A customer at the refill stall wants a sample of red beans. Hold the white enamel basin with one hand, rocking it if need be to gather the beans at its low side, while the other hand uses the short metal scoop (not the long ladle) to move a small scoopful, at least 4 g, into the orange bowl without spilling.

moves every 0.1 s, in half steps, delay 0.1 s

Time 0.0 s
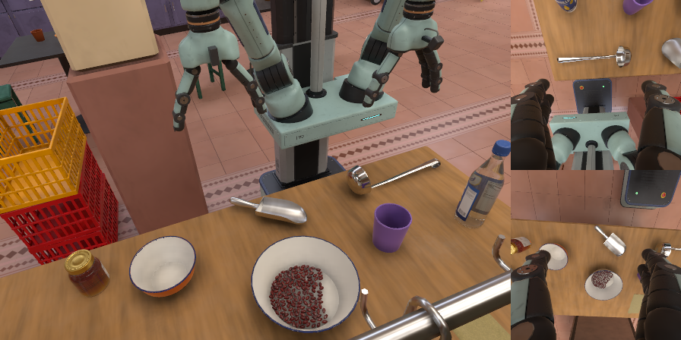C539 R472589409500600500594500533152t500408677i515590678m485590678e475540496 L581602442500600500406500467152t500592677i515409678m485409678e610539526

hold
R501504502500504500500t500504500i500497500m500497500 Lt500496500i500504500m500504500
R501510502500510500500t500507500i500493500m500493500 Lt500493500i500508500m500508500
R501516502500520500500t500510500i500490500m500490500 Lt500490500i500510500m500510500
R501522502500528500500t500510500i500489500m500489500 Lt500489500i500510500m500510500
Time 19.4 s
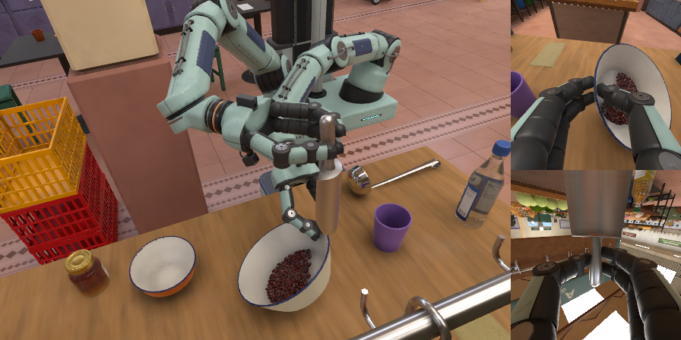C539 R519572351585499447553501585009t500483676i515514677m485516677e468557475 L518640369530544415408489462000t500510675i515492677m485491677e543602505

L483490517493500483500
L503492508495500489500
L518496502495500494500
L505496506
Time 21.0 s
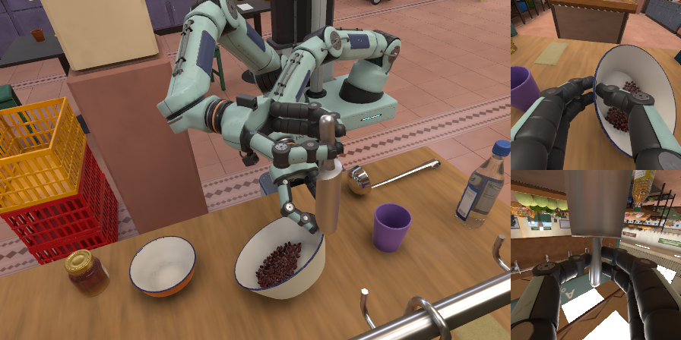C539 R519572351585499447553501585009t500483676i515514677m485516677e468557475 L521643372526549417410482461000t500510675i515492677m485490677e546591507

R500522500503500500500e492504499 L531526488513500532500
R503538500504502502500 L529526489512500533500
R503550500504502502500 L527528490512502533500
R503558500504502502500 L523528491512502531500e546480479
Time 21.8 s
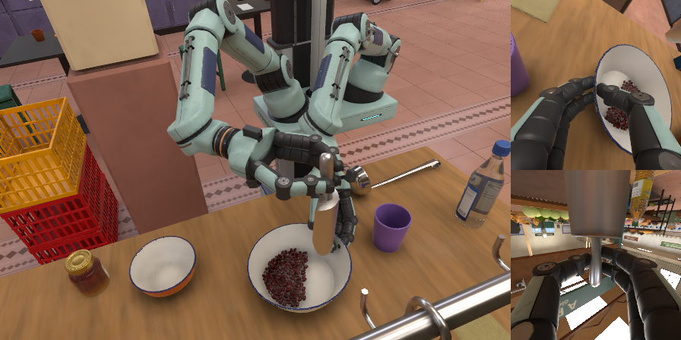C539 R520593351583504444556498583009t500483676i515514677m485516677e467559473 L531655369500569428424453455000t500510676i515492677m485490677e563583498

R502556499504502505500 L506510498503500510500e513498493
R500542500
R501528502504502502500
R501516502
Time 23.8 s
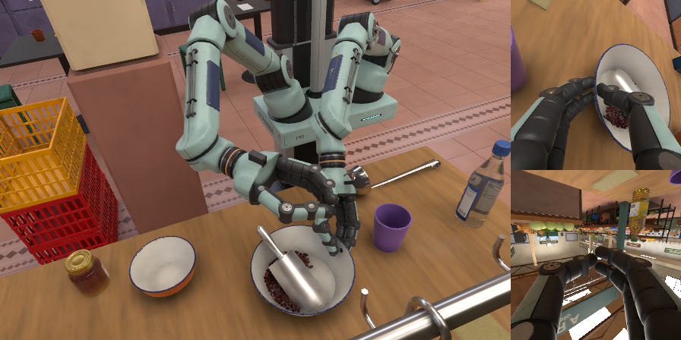C539 R518606352581514443558496581006t500485676i515513677m485514677e467559473 L531657368497570429426450455000t500510676i515492677m485491677e564583497

R472530520523508528500
R472530520524508527500t500496500
R471532521526508528500
R471532521526508528500
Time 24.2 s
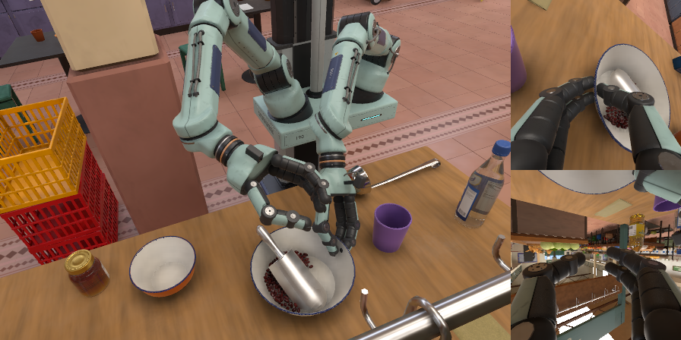C539 R511614356571541443564494576035t500470677i515528678m485529678e471552478 L531657368497570429426450455000t500510676i515492677m485491677e564583497

R472530520524508530500
R472532520524508530500
R472532520526508528500
R472534520526510528500
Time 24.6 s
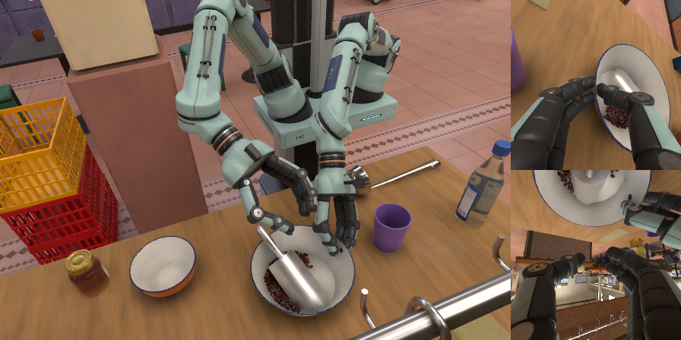C539 R505621361557563448570495571036t500470676i515528678m485529678e476549480 L531657368497570429426450455000t500510676i515492677m485491677e564583497

R474540519523510528500
R474544519523508528500
R476546518523506525500
R480546517522506524500
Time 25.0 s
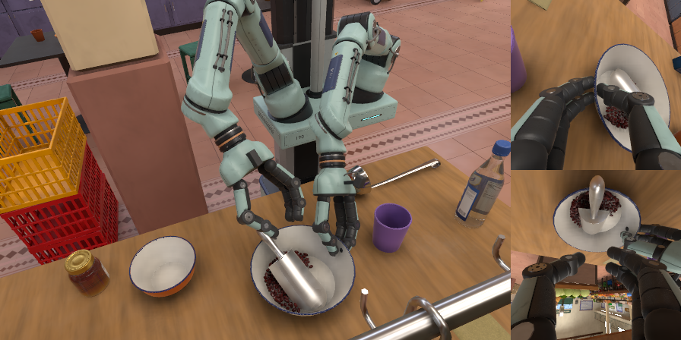C539 R499629365542579456574498567036t500470676i515528678m485529678e483548479 L531657368497570429426450455000t500510676i515492677m485491677e564583497

R485540513517506520500
R489528508512504516500
R494514505
hold
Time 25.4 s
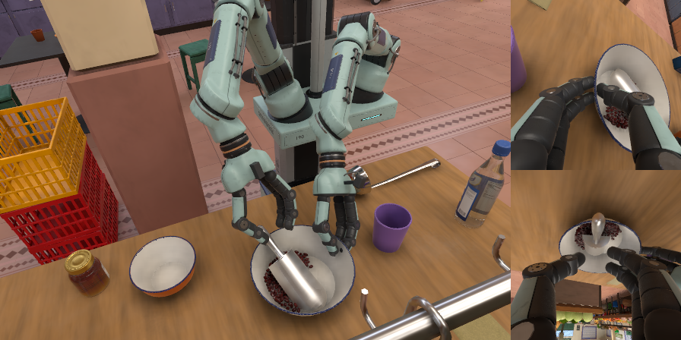C539 R496637367530588463577500564036t500470676i515528678m485529678e487549476 L531657368497570429426450455000t500510676i515492677m485491677e564583498

L500500500
hold
R500502500t500502500i500498500m500498500
R501514502t500503499i500497499
R501528502t500510497i500492498m500492498
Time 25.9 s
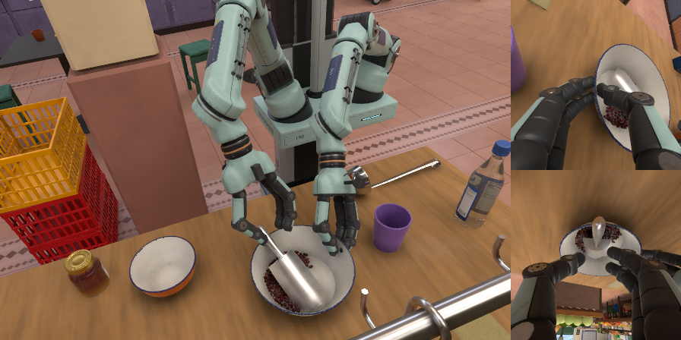C539 R495638367530588463577500564034t500471676i515528678m485528678e487549476 L531657368497570429426450455000t500510676i515492677m485491677e564583497

R501538502500502500500t500501500i500499500m500499500
R501544502t500506499i500495499m500494499
R501542502t500496502i500503501m500502501
R500536500t500499501i500500501m500500501
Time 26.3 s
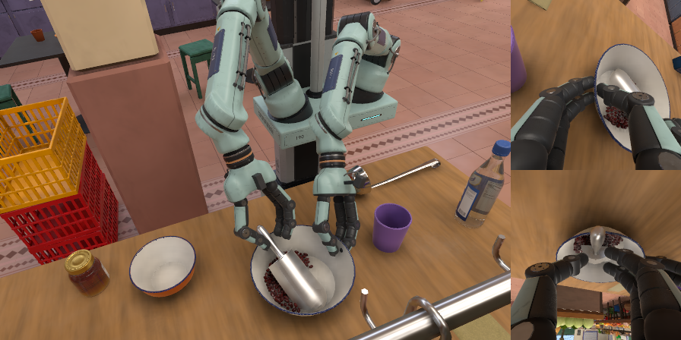C539 R496646368530588463577500563024t500477675i515523677m485523677e487551474 L531657368497570429426450455000t500510676i515492677m485491677e564583497

R500526500t500501501i500497501m500497501
R500518500t500504500m500495500
Rt500504500i500495500m500494500
R501504502t500504500i500495500m500494500
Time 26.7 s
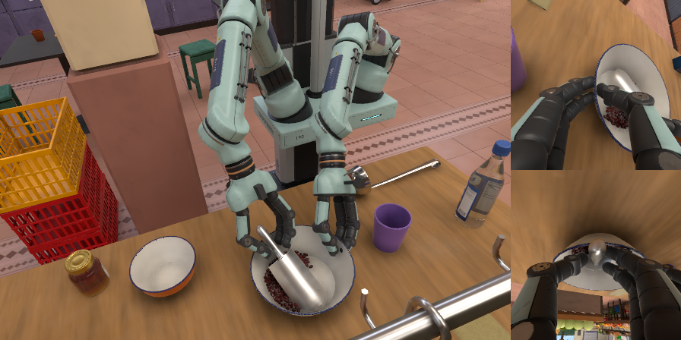C539 R496651367530588463577500563021t500478676i515521678m485521678e487552473 L531657368497570429426450455000t500510676i515492677m485491677e564583498

Rt500504500i500495500m500495500
Rt500504501i500495500m500494500
Rt500504501i500495500m500494500
Rt500505500i500495500m500494500
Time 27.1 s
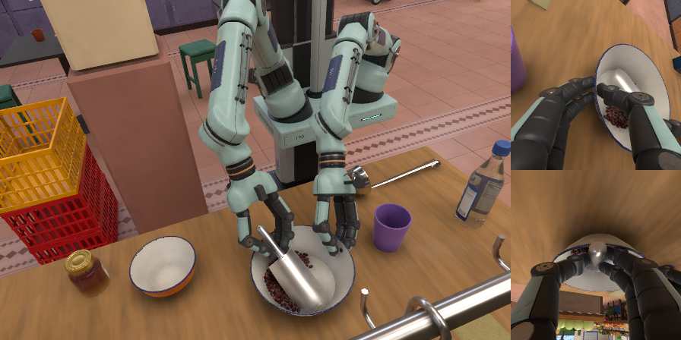C539 R496651368530588463578500563011t500482677i515516678m485515678e487552473 L531657368497570429426450455000t500510676i515492677m485491677e564583498

Rt500500499i500494500m500499500
Rt500507497i500496498m500494497
Rt500518492i500488494m500486494
Rt500529486i500482490m500479490
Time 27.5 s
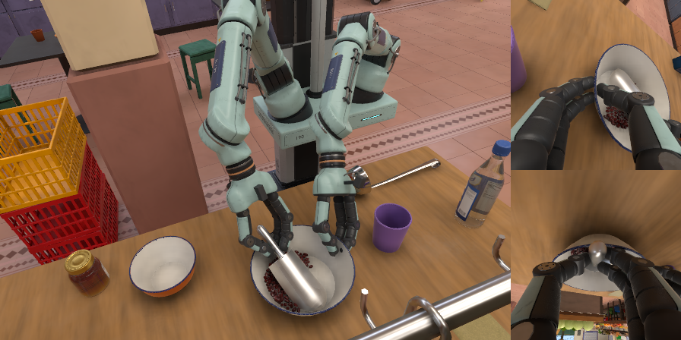C539 R496651368530588463577500563007t500483677i515512678m485513678e487552473 L531657368497570429426450455000t500510676i515492677m485491677e564583497

Rt500523489i500485493m500483492
Rt500521490
hold
hold
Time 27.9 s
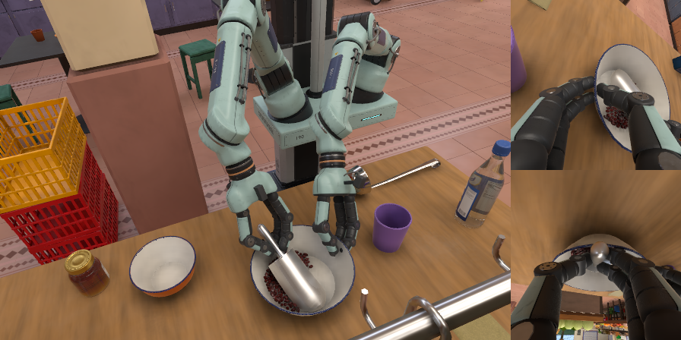C539 R496651368530588463577500563005t500485676i515512678m485513678e487552473 L531657368497570429426450455000t500510676i515492677m485491677e564583497

R498492501
R497482502
R498470504 Lt500474486m500523488
R496462505e493488515
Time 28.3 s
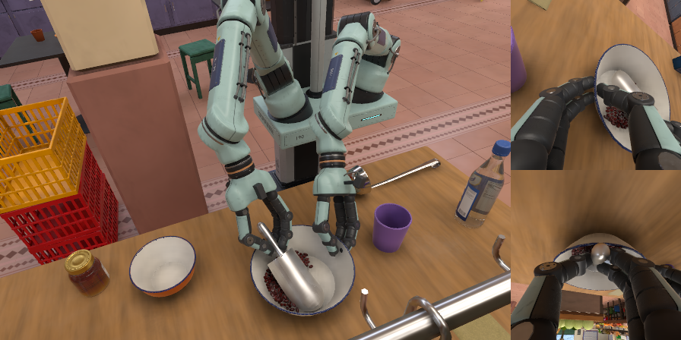C539 R495649368530588463577500563004t500486676i515512678m485513678e487551474 L531657368497570429426450455000t500510676i515492677m485491677e564583497

R495456506e492486516
R492454506m500481492
R496456505t500519491m500479491
R496460505t500517492i500491496m500480491
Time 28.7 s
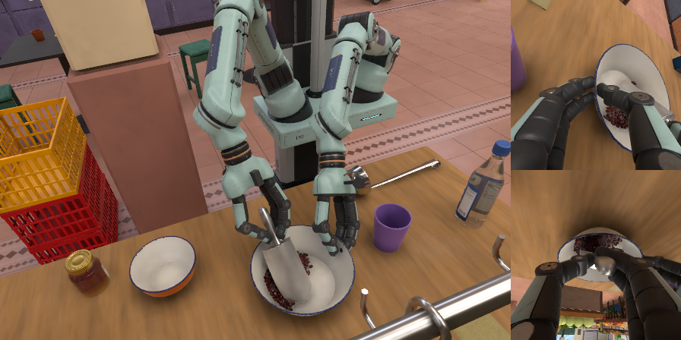C539 R494640369530588463577500563000t500488675i515507676m485513678e486548478 L531657368497570429426450455000t500510676i515492677m485491677e564582497

R498468504i500494498m500479491
R500476503t500515493i500496498m500478490
R500488503
R498496501
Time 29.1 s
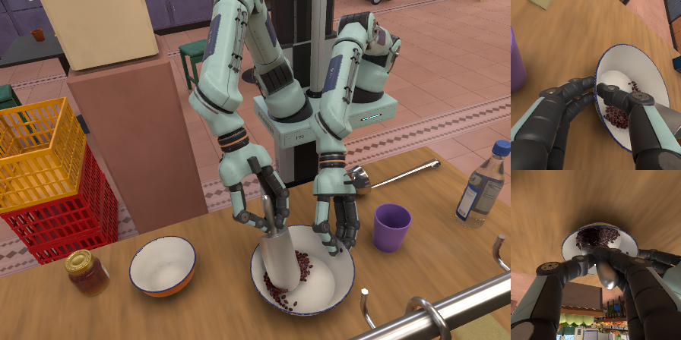C539 R494634370530588463577500563000t500490674i515504674m485514679e486546480 L531657368497570429426450455000t500510676i515492677m485491677e564582497

Rt500514493i500497499m500477489
hold
hold
hold
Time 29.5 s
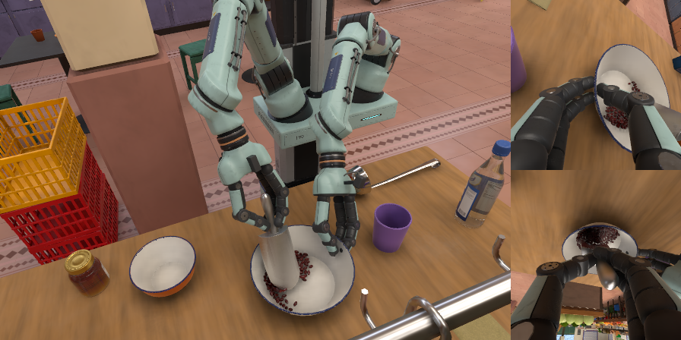C539 R494634370530588463577500563000t500490674i515504675m485514679e486546479 L531657368497570429426450455000t500510676i515492677m485491677e564582497

hold
hold
R500498500
Ri500498499m500476488
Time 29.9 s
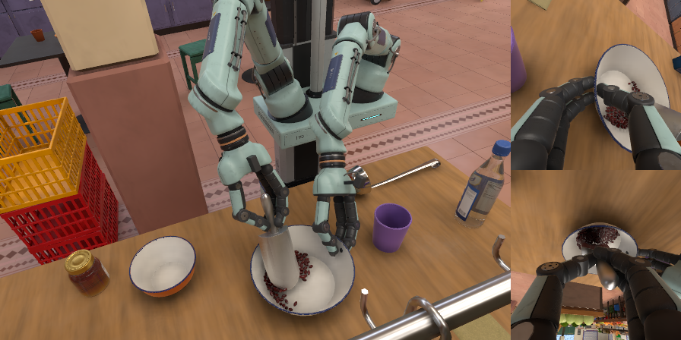C539 R494634370530588463577500563000t500490674i515504675m485514679e486546479 L531657368497570429426450455000t500510676i515492677m485491677e564582497

hold
hold
hold
hold
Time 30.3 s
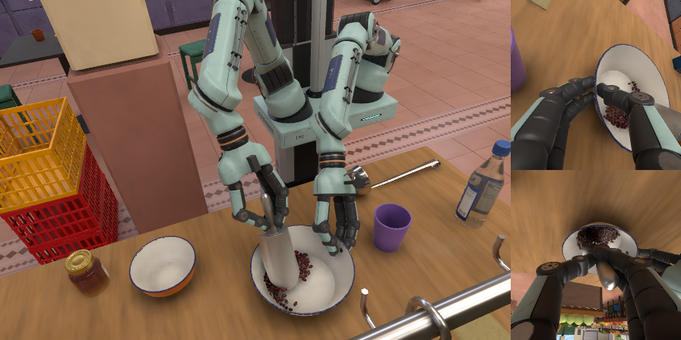C539 R494634370530588463577500563000t500490674i515504675m485514678e486546479 L531657368497570429426450455000t500510676i515492677m485491677e564582497

hold
hold
hold
Ri500499500m500475488
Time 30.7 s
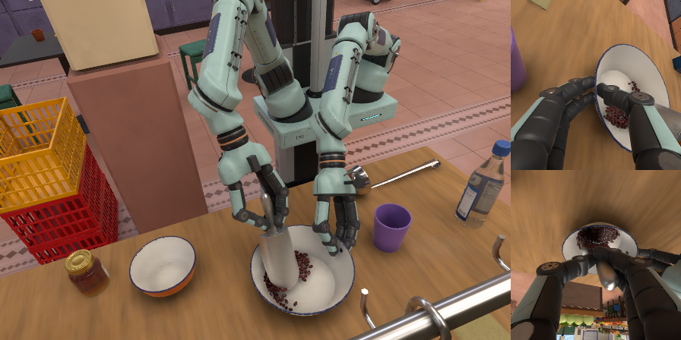C539 R494634370530588463577500563000t500490674i515504675m485514678e486546479 L531657368497570429426450455000t500510676i515492677m485491677e564582497

hold
hold
hold
hold
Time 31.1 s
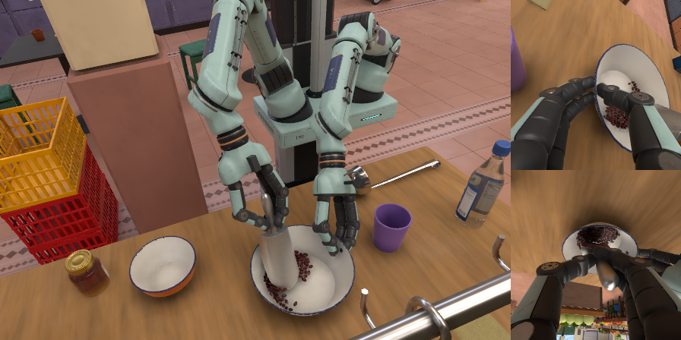C539 R494634370530588463577500563000t500490674i515505675m485513678e486546479 L531657368497570429426450455000t500510676i515492677m485491677e564582497

hold
Rt500515492i500493496m500482492
hold
Rt500516492i500492496m500481492
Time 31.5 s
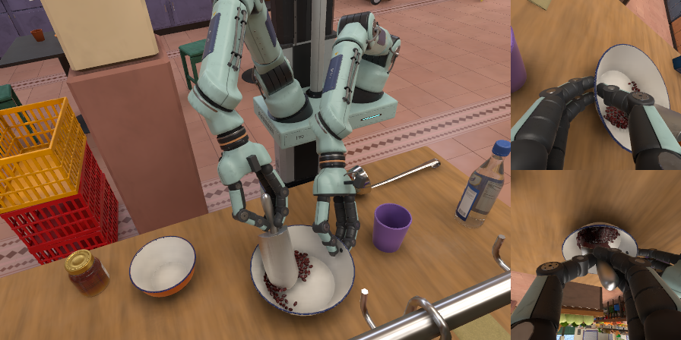C539 R494634370530588463577500563000t500490674i515504674m485513678e486546479 L531657368497570429426450455000t500510676i515492677m485491677e564582497

hold
hold
hold
hold
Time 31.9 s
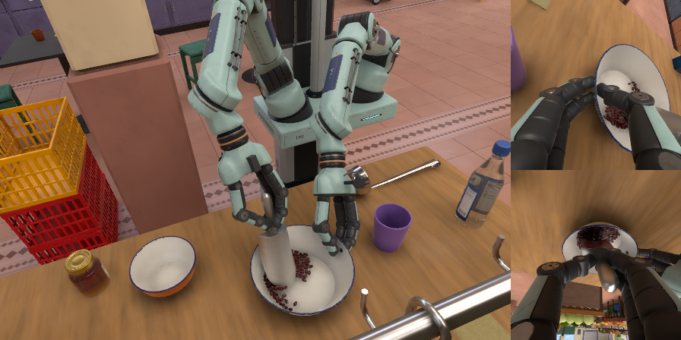C539 R494634370530588463577500563000t500491674i515504674m485510677e486546479 L531657368496570429426450455000t500510676i515492677m485491677e564582497

hold
hold
hold
hold
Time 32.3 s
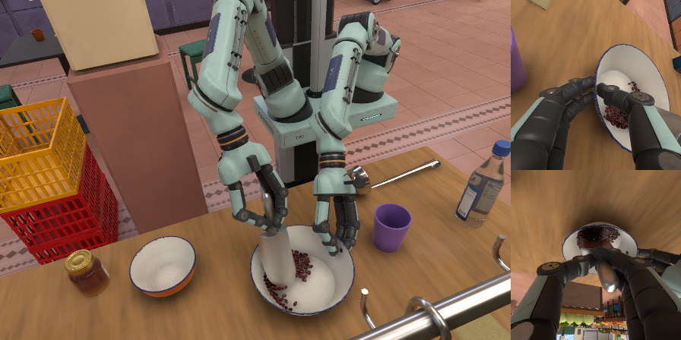C539 R494634370530588463577500563000t500491674i515504674m485510677e486546480 L531657368496570429426450455000t500510676i515492677m485491677e564582497

hold
hold
hold
hold
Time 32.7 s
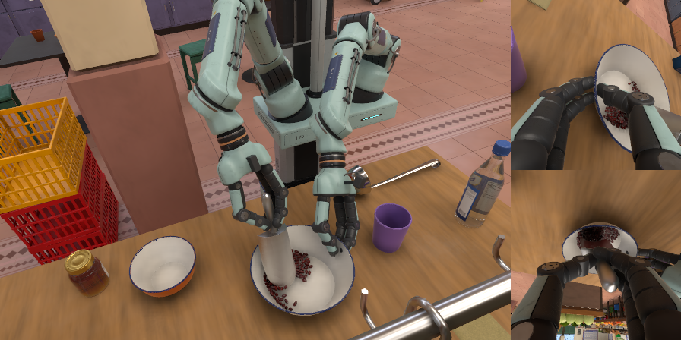C539 R494634370530588463577500563000t500491674i515504674m485510677e486546480 L531657368496570429426450455000t500510676i515492677m485491677e564582497

hold
hold
hold
hold
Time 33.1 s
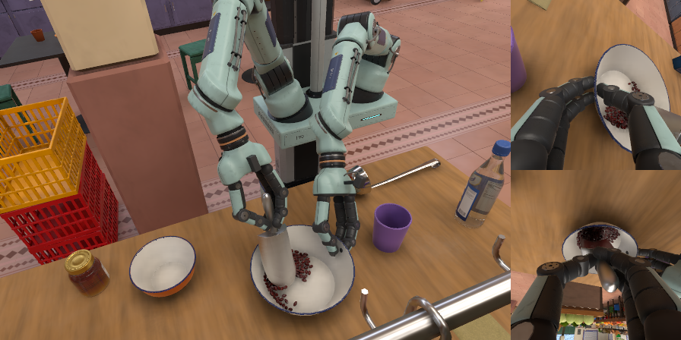C539 R494634370530588463577500563000t500491674i515504674m485510677e486546480 L531657368496570429426450455000t500510676i515492677m485491677e564582497

hold
hold
hold
hold
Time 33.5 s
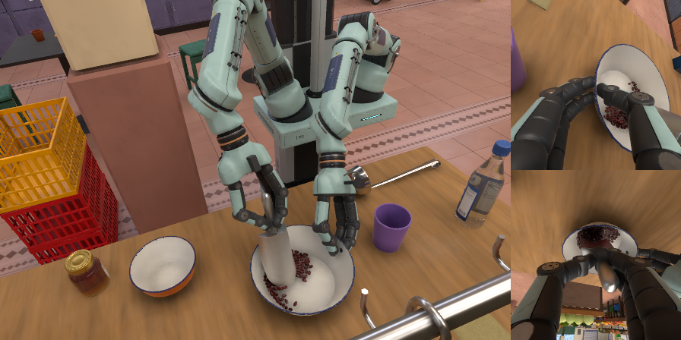C539 R494634370530588463577500563000t500491674i515504674m485510677e486546480 L531657368496570429426450455000t500510676i515492677m485491677e564582497

hold
hold
hold
hold
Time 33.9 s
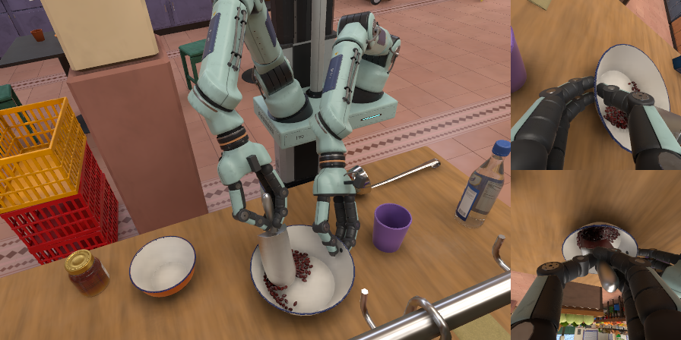C539 R494634370530588463577500563000t500491674i515504674m485510677e486546480 L531657368497570429426450455000t500510676i515492677m485491677e564582497

hold
hold
hold
hold
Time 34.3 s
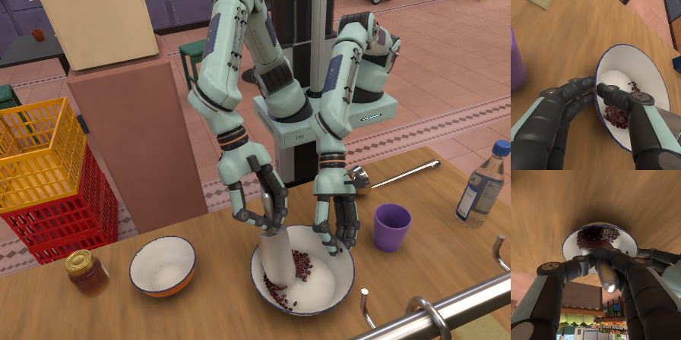C539 R494634370530588463577500563000t500491674i515504674m485510677e486546480 L531657368497570429426450455000t500510676i515492677m485491677e564582497

hold
hold
hold
hold
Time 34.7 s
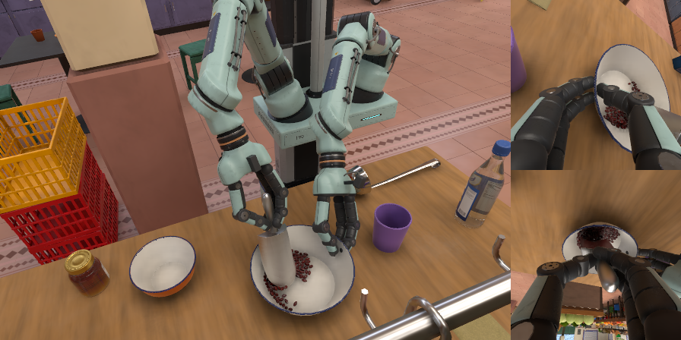C539 R494634370530588463577500563000t500491674i515504674m485510677e486546480 L531657368497570429426450455000t500510676i515492677m485491677e564582497

hold
hold
hold
hold
